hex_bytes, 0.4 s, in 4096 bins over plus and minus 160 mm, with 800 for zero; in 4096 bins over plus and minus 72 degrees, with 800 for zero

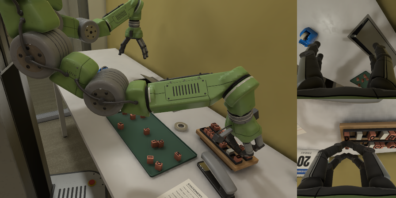R 320 416 481, 42 89 19, -41 0 91, 0, tips 18 -6 146, 18 5 145, -18 5 146, -18 -6 146. L -65 343 1149, 0 100 0, 95 0 -31, 126, tips 18 74 147, 18 -74 147, -18 -74 147, -18 74 147. Base. Camera 504, 3 48 88, 100 -6 0

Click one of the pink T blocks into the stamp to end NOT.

7F78017EC800800800FFF8008337E78007B97D48007BE7D98008467CF7FB7F97FC800800800000800800800800800800800800800800800800800800800
